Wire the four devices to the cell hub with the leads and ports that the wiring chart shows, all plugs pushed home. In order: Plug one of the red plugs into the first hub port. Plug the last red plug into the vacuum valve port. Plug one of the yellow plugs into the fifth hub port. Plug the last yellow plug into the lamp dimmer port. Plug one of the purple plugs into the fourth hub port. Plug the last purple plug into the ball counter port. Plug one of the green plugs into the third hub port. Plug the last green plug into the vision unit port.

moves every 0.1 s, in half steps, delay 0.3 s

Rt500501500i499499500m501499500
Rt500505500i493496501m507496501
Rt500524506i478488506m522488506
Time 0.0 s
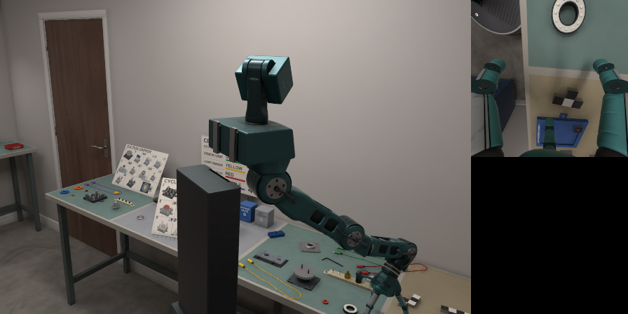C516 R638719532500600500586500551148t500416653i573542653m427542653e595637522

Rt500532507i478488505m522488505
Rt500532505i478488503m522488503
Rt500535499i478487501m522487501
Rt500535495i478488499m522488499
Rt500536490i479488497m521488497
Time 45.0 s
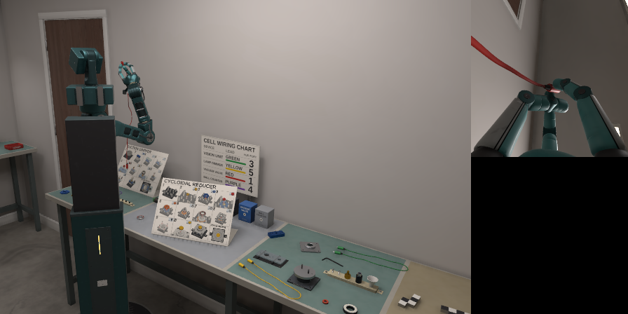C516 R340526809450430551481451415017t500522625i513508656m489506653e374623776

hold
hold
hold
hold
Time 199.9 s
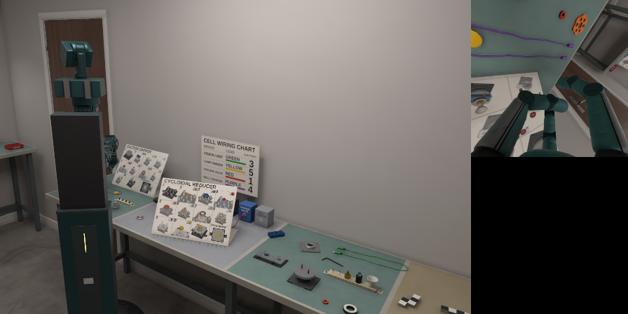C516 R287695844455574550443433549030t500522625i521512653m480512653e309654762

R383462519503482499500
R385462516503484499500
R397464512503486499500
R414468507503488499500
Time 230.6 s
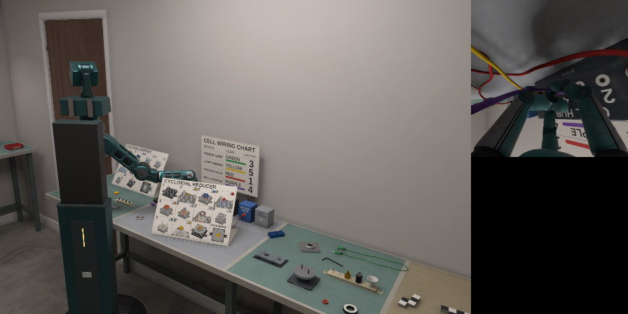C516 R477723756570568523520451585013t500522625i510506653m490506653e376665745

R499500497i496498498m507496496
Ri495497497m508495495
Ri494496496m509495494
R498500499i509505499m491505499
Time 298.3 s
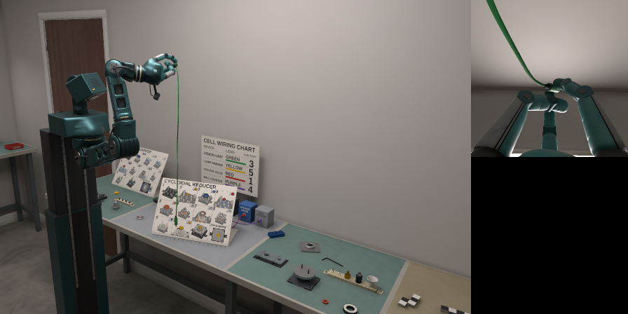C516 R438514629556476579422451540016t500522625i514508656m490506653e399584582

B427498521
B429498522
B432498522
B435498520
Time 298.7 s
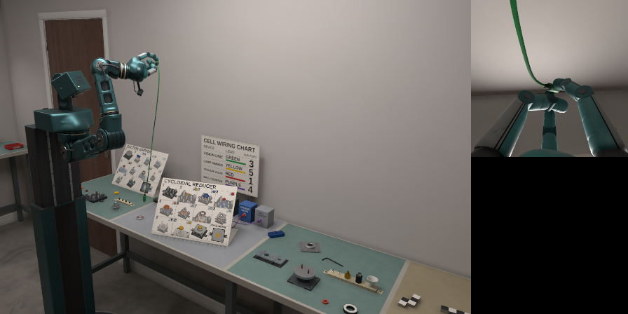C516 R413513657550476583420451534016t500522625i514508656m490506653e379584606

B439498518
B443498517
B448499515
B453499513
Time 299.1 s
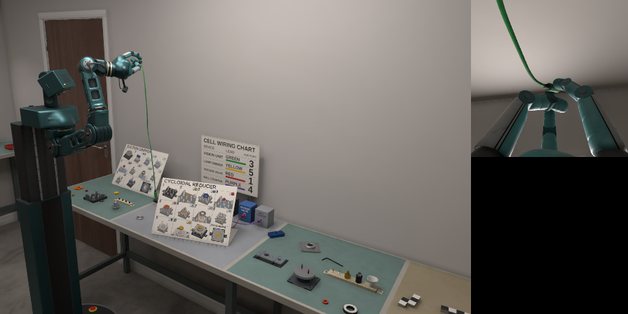C516 R391513679545476586418451529016t500522625i514508656m490506653e360584627

B459499512
B465499511
B471499508
B478499506
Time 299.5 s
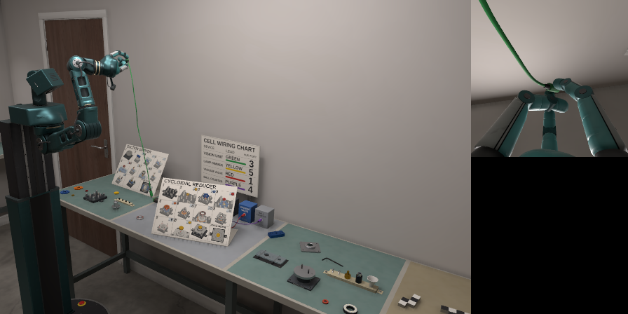C516 R372513696540476588416451525016t500522625i514508656m490506653e345584641

B485499503
B492499502
hold
hold
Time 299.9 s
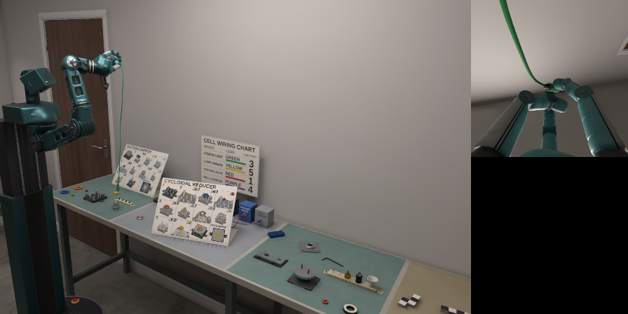C516 R364513702539476589416451524016t500522625i514508656m490506653e337584647

hold
R500500500
hold
hold
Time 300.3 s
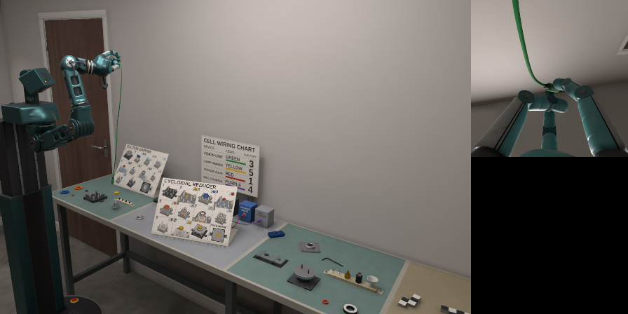C516 R365514701539476589416451524016t500522625i514508656m490506653e337584648

hold
hold
hold
hold
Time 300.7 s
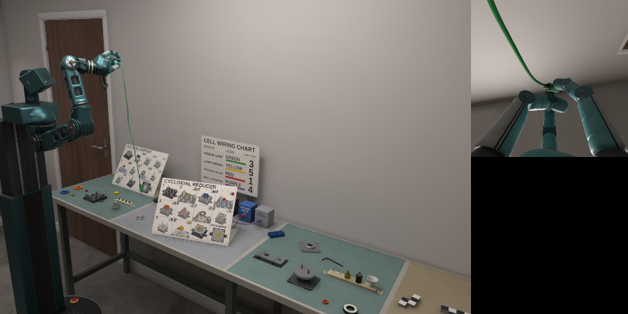C516 R364513702539476589416451523016t500522625i514508656m490506653e337584648

B500500500
hold
hold
hold
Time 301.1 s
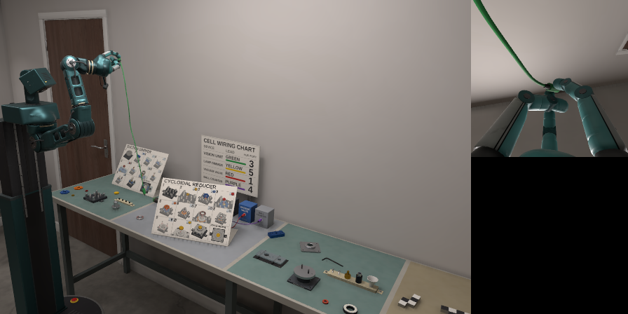C516 R365513702539476589416451523016t500522625i514508656m490506653e337584648

B501500502
B502500508
B505500517
B508500527
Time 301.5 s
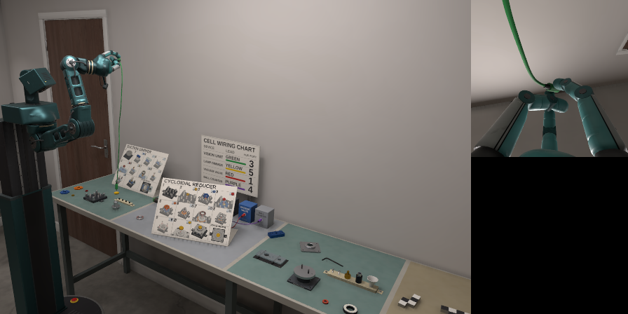C516 R365513702539476589416451523016t500522625i514508656m490506653e337584648

B510500537
R506502502 B512501545
B515501552
B517501559
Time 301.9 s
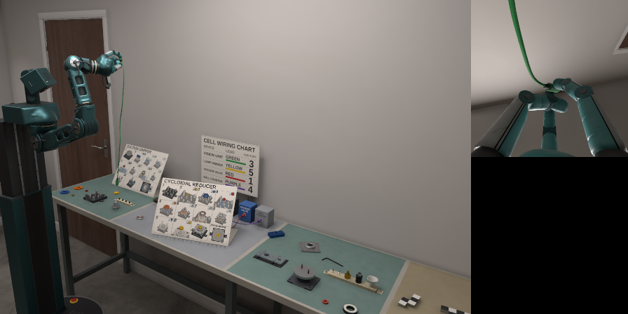C516 R367513708533476591414451518016t500522625i514508656m490506653e343584652

B519501566
B520502572
R501500503 B522502578
B523502582
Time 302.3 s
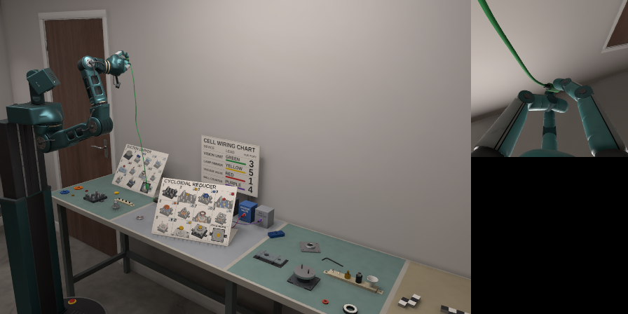C516 R371514723518476595413451504016t500522625i514508656m490506653e356584664

B525502585
B525503589
B526503590
B526503589
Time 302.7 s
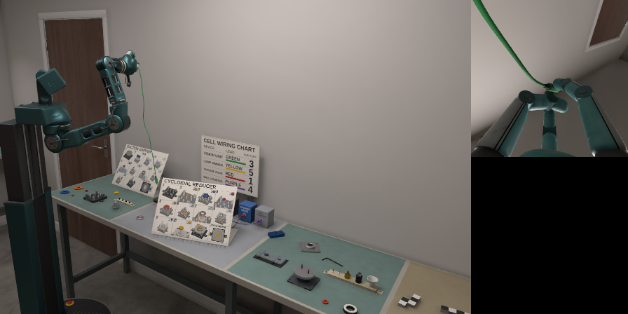C516 R372514746496476597414451485016t500522625i514508656m490506653e371584685

B526503587
B525503587
B525503584
B524503579
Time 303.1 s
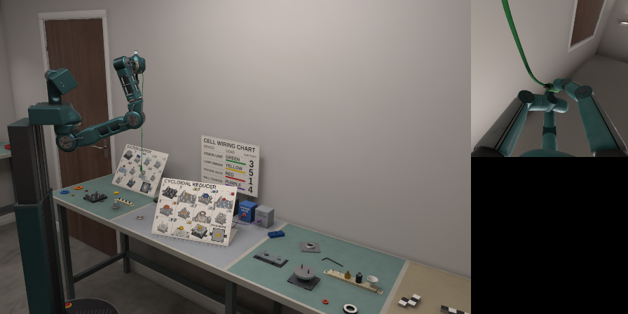C516 R368514771472476593421451463016t500522625i514508656m490506653e382584712

B522502574
B521502569
B520502565
B518502559
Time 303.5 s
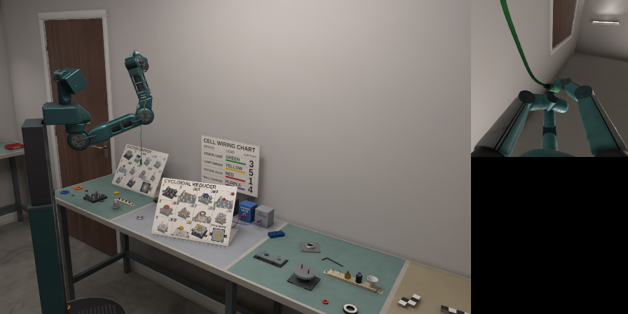C516 R358514793451476584432451446016t500522625i514508656m490506653e385584739

B515502552
B513502545
B511501537
R500498496 B509501528
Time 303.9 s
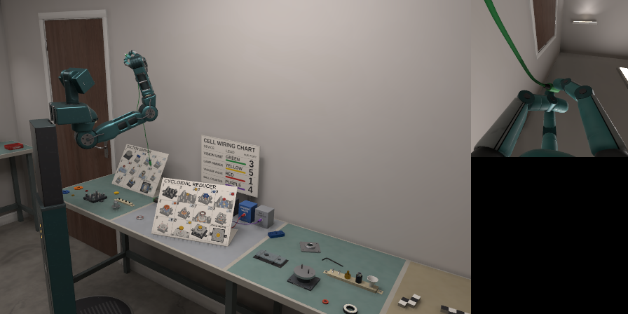C516 R347514807436476573443451434016t500522625i514508656m490506653e384584759

B506501520
B504501513
hold
hold
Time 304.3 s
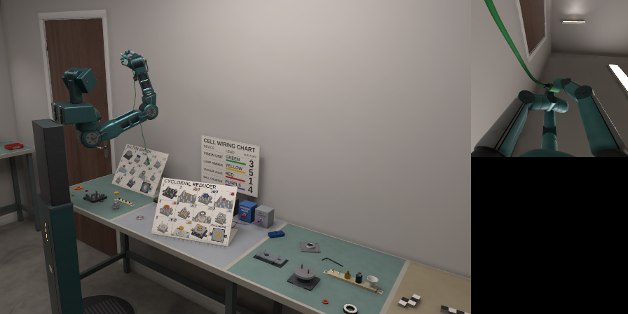C516 R341514814430476567449451429016t500522625i514508656m490506653e382584769

hold
R501500498
hold
hold
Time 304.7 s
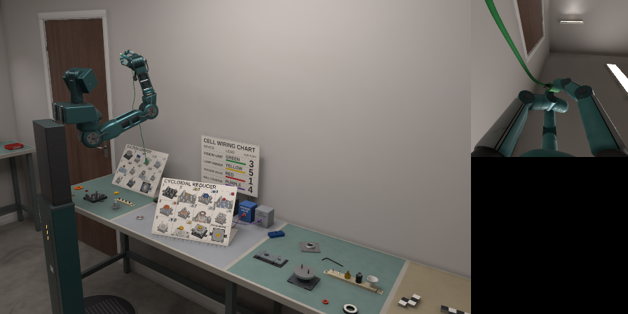C516 R341513814429476567449451429016t500522625i514508656m490506653e382584770

hold
hold
hold
B500500500
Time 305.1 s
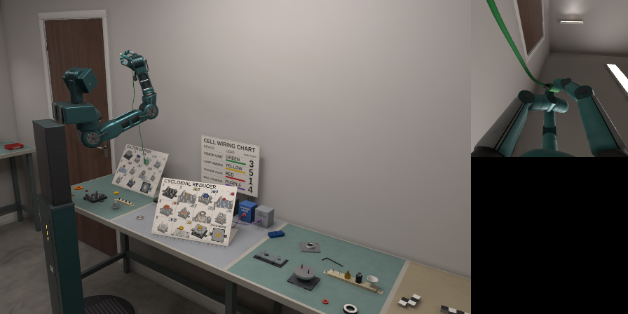C516 R341514814429476567449451429016t500522625i514508656m490506653e382584769

hold
hold
hold
hold
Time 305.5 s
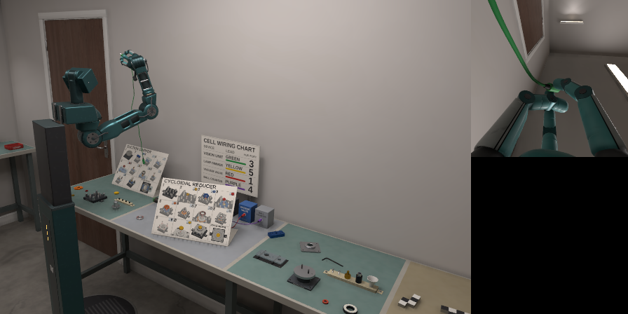C516 R341514814429476567449451429016t500522625i514508656m490506653e382584770

hold
hold
hold
hold
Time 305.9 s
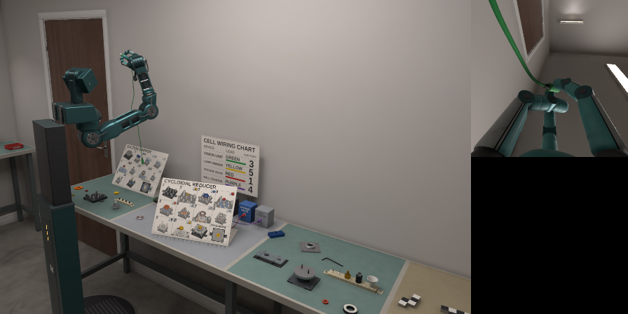C516 R341514814429476567449451429016t500522625i514508656m490506653e382584770

hold
hold
hold
hold
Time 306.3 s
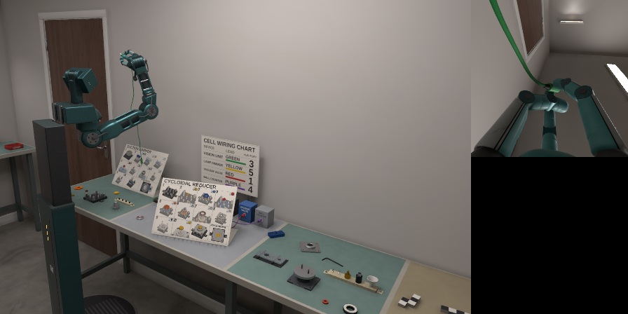C516 R341514814429476567449451429016t500522625i514508656m490506653e382584770

hold
hold
hold
hold
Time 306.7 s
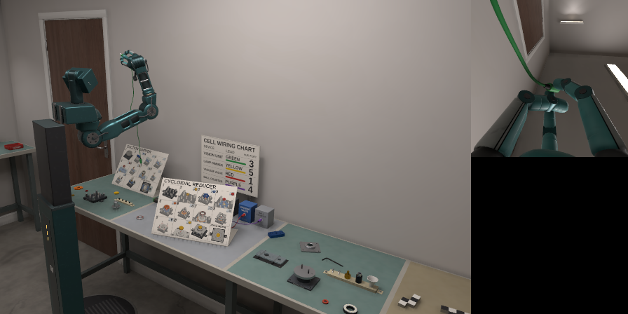C516 R341514814429476567449451429016t500522625i514508656m490506653e382584770

hold
hold
hold
hold
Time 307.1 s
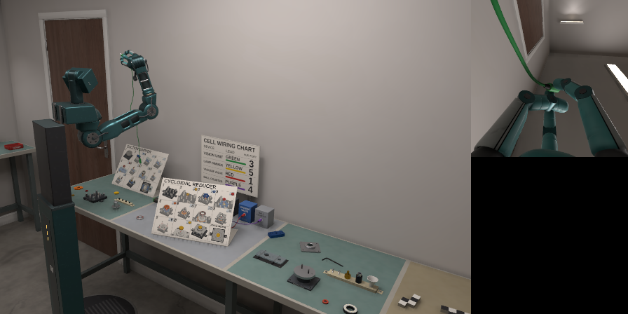C516 R341514814429476567449451429016t500522625i514508656m490506653e382584770

hold
hold
hold
hold
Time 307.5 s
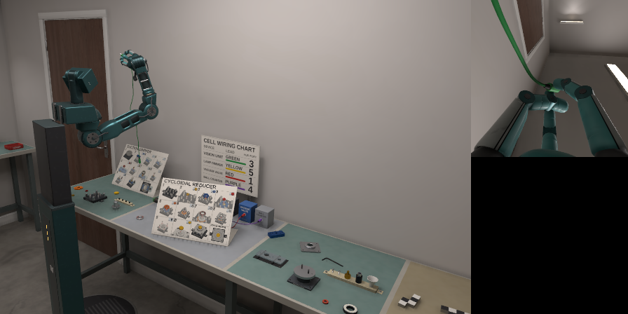C516 R341514814429476567449451429016t500522625i514508656m490506653e382584770

hold
hold
hold
hold
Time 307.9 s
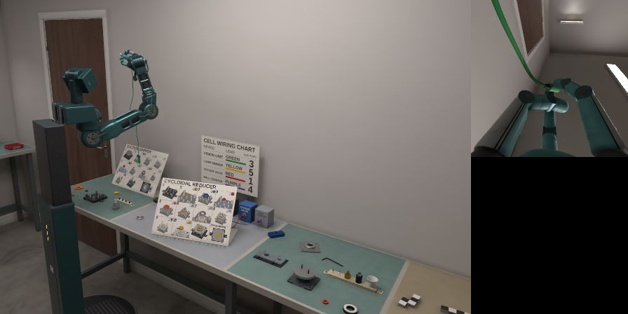C516 R341514814429476567449451429016t500522625i514508656m490506653e382584770

hold
hold
hold
hold
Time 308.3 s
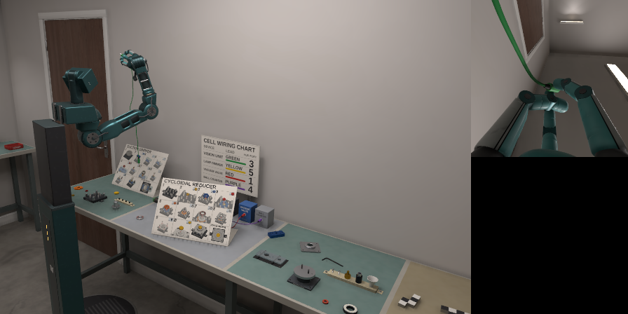C516 R341514814429476567449451429016t500522625i514508656m490506653e382584770

hold
hold
hold
hold
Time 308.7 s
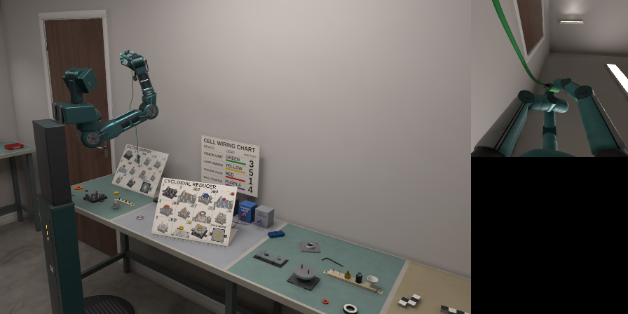C516 R341514814429476567449451429016t500522625i514508656m490506653e382584770

hold
hold
hold
hold
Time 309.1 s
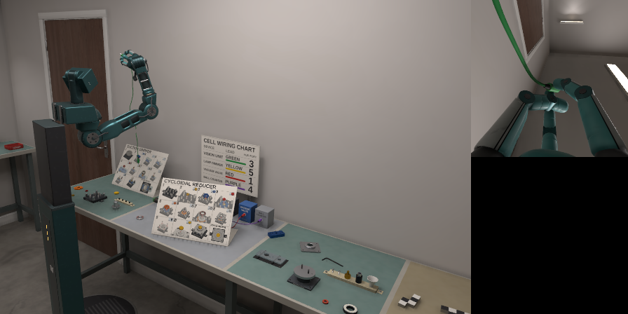C516 R341514814429476567449451429016t500522625i514508656m490506653e382584770

hold
hold
hold
hold
hold
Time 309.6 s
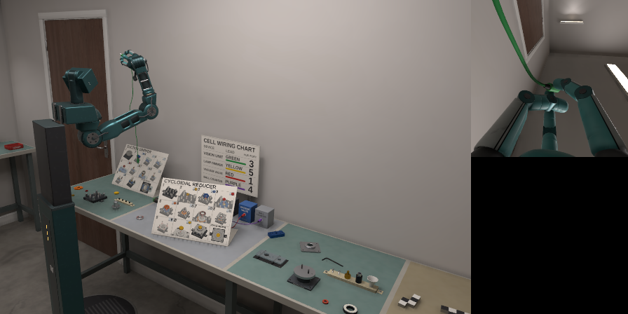C516 R341514814429476567449451429016t500522625i514508656m490506653e382584770

hold
hold
hold
hold
hold
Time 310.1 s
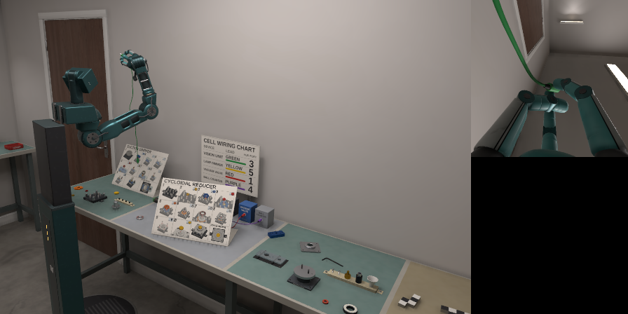C516 R341514814429476567449451429016t500522625i514508656m490506653e382584770

hold
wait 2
R504502491502498501500
R509504478503496499500
R522508459505498498500
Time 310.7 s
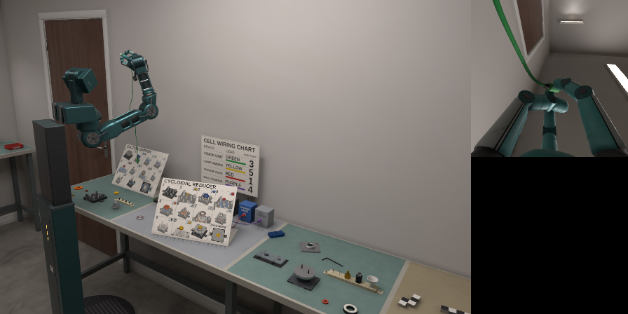C516 R341514814429476567449451429016t500522625i514508656m490506653e382584770

R535512443506500496500
R547518428507502494500
R551522419505504493500
R549528416504506495500
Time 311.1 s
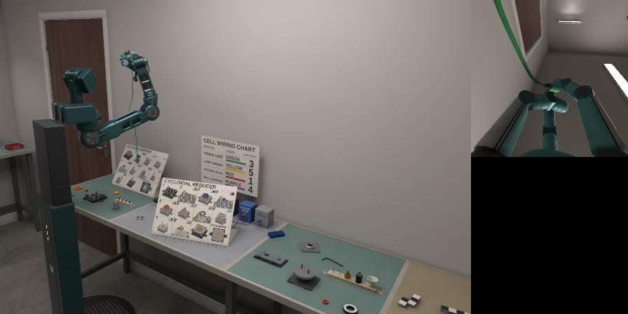C516 R343515808428475565450454427016t500522625i514508656m490506653e388586761

R544530418504508495500
R540534423501510496500
R536534430501510496500
R530534439501510498500
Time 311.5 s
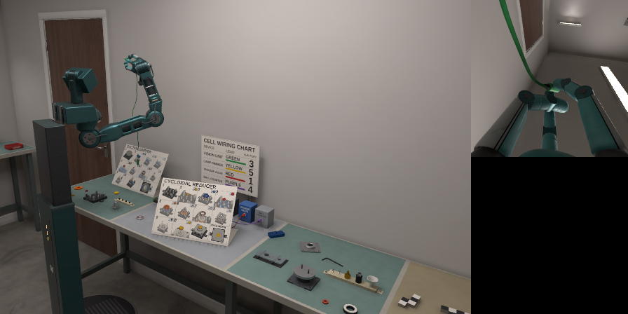C516 R354520791430476567445458428016t500522625i514508656m490506653e398592740

R524532449501510498500
R516532463501508498500
R509532476
R504530491499502497500
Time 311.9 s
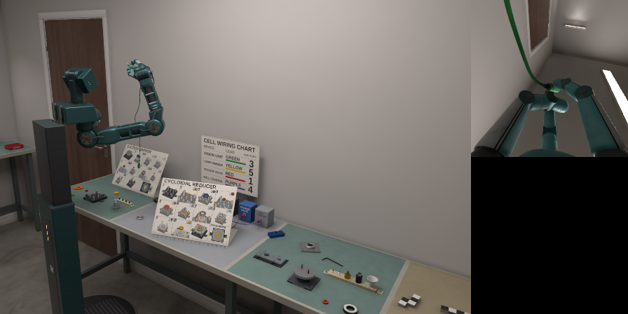C516 R361527777436476573438460432016t500522625i514508656m490506653e401599721

R500528500
R498528506
R497526507498500499500
R497526507499502497500
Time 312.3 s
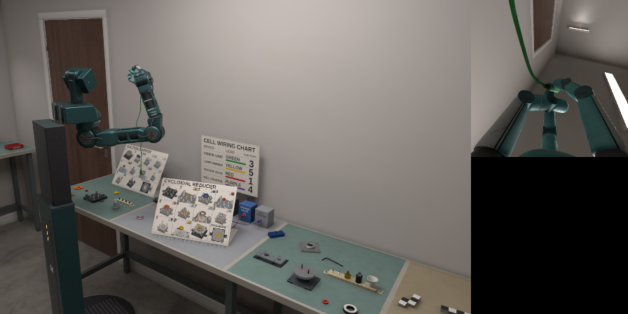C516 R363534772438477575435461434016t500522625i514508656m490506653e401605717

R498528506
R499528502
R501528498498502499500
R503528497498504499500
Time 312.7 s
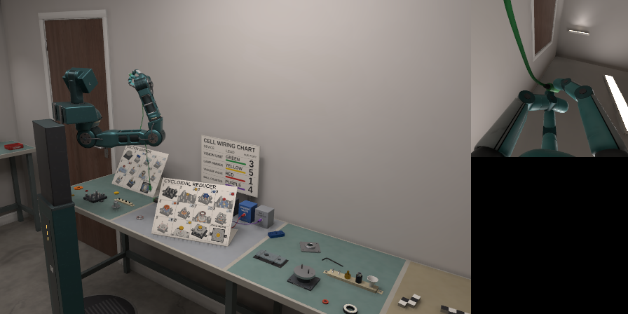C516 R363540774438478576434461435016t500522625i514508656m490506653e402610718

R501528496
R501530496501502498500
R499530497501502498500
R497528501
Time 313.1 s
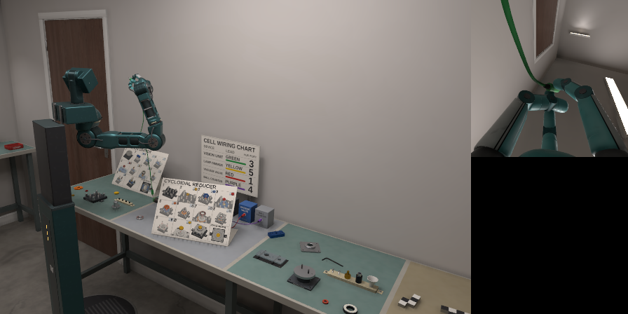C516 R363546773440479577433461437016t500522625i514508656m490506653e402616717

R497528501500502500500
R497528501501504498500
R497528501
R499528502500502500500
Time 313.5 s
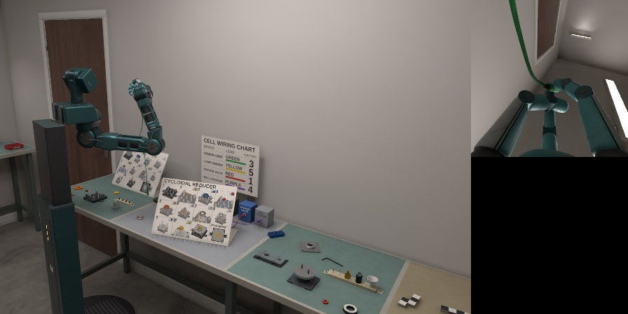C516 R363552773440479577432462437016t500522625i514508656m490506653e401622716

R502528501500504500500
R503528499
R503528499500504500500
R503528499500506500500
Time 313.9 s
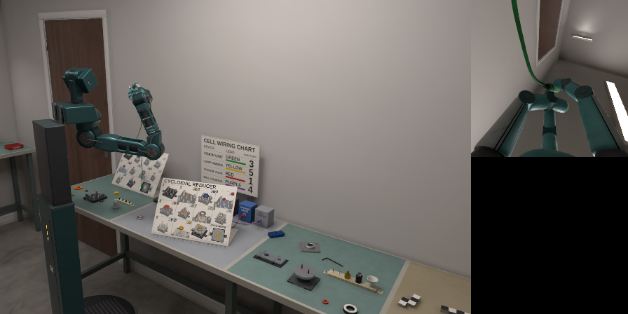C516 R363559773443479579430462439016t500522625i514508656m490506653e400628716

R503528499
R498528499503504499500
R496526500
R497518501
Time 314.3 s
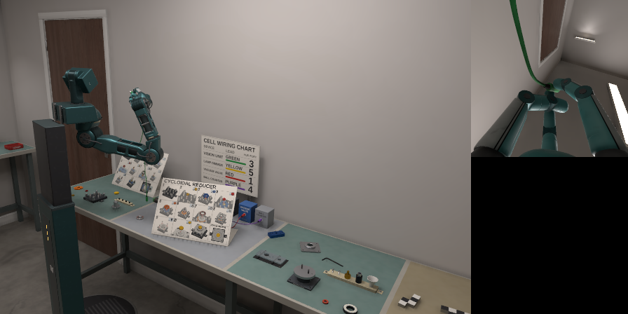C516 R363564773445478581428462441016t500522625i514508656m490506653e398634714

hold
hold
hold
hold
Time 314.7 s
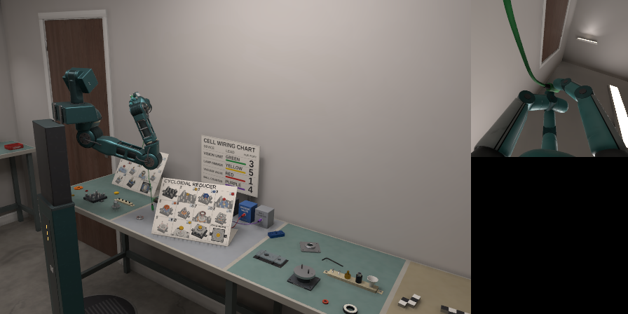C516 R363568773446477581427463442016t500522625i514508656m490506653e397639714

hold
hold
hold
hold
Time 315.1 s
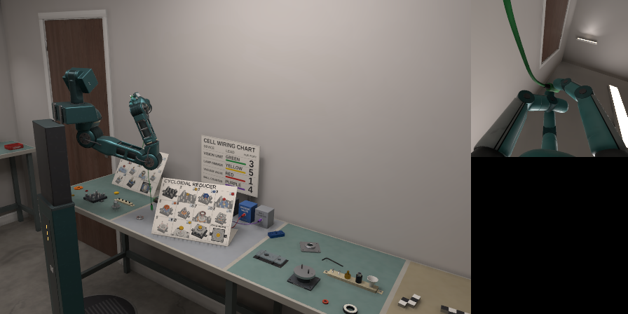C516 R363568773446478581427463442016t500522625i514508656m490506653e397639714

hold
hold
hold
R497512501500502500500
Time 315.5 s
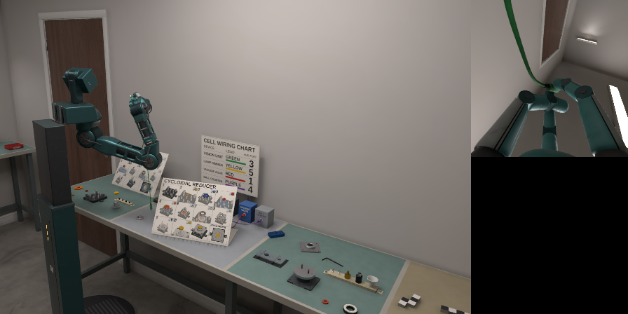C516 R363568773446478581427463442016t500522625i514508656m490506653e397639714

R493524502503502499500
R496530500503504499500
R500530500502506501500
R507530498504508501500
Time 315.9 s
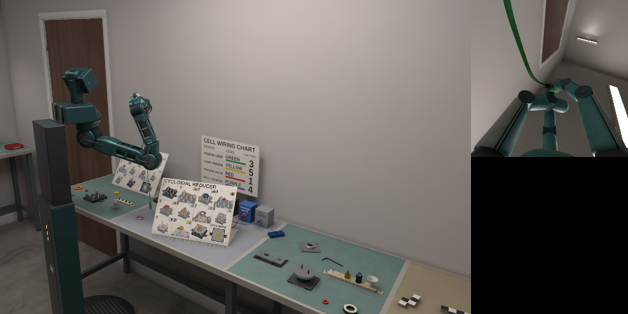C516 R363570773447478582427463442016t500522625i514508656m490506653e396641714

R517530496503510503500
R531530493502516505500
R545530489501522509500
R559532486502526511500
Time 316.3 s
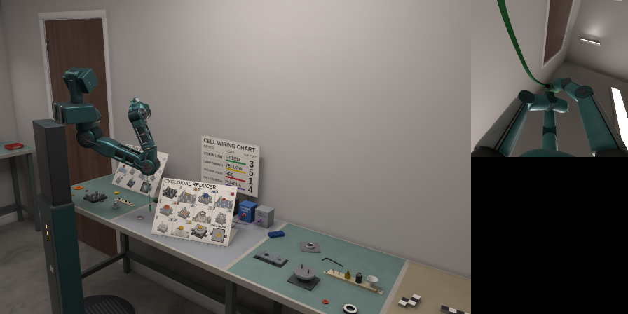C516 R363576773451475583424465445016t500522625i514508656m490506653e392650713

R570536484503530514500
R582542482502534518500
R591550480500538522500
R601560477499544525500
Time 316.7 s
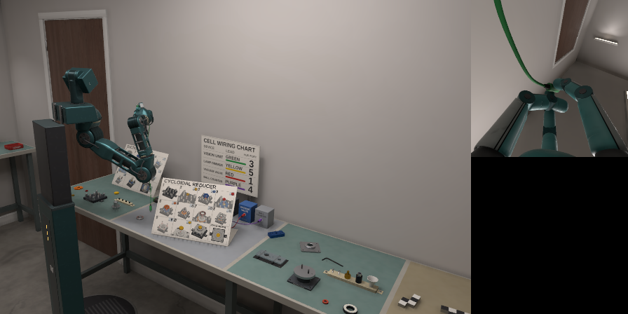C516 R374583771467471590419460457016t500522625i514508656m490506653e386660710

R609568473500546528500
R609578473499548532500
R607586473495548535500
R603590478493544536500
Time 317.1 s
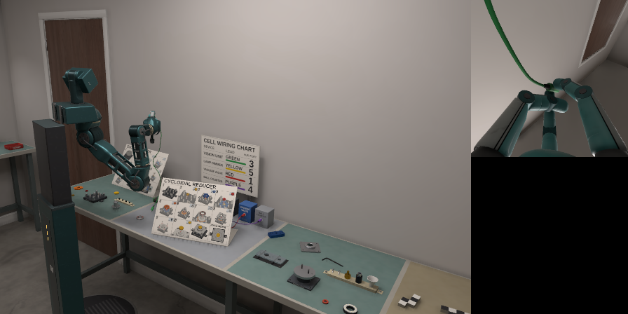C516 R395594766499468595418446481016t500522625i514508656m490506653e377671709

R598592484491542535500
R589590496490538532500
R581588508488536532500
R576584519486532531500
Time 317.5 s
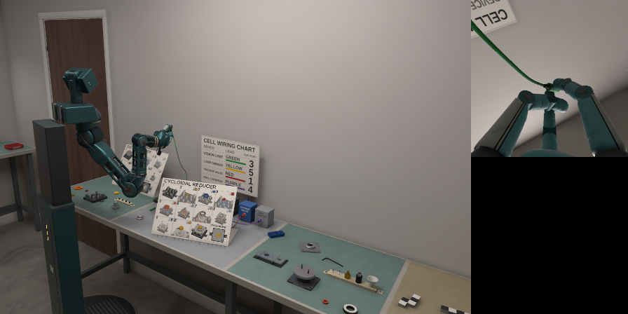C516 R419613760536475590431428508016t500522625i514508656m490506653e369679714

R573584526486530531500
R569588533484528530500
R564596535480526531500
R559604531477524532500
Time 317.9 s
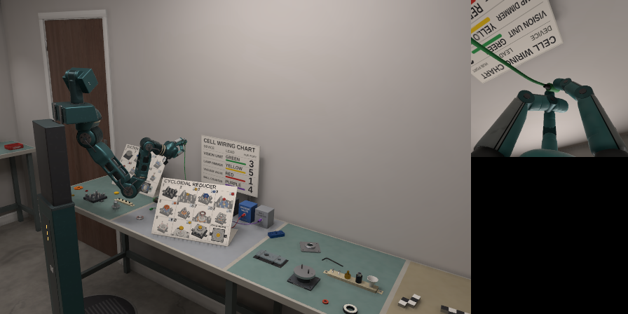C516 R437632762561494579454416529016t500522625i514508656m490506653e367681723

R554614527474524533500
R548622521472524534500
R540626513469522531500
R532626500467518530500
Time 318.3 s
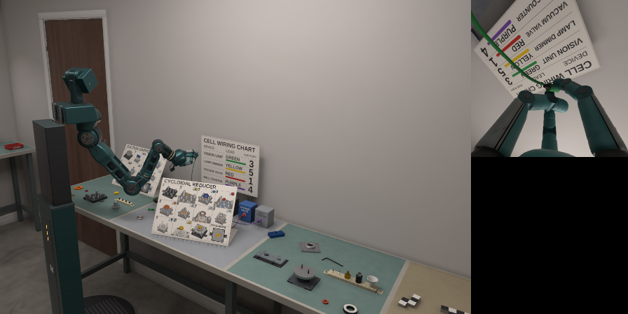C516 R451654767573520566480414547016t500522625i514508656m490506653e366681732

R526624489468516528500
R522616476470514527500
R519608467471512525500
R516592463475508520500
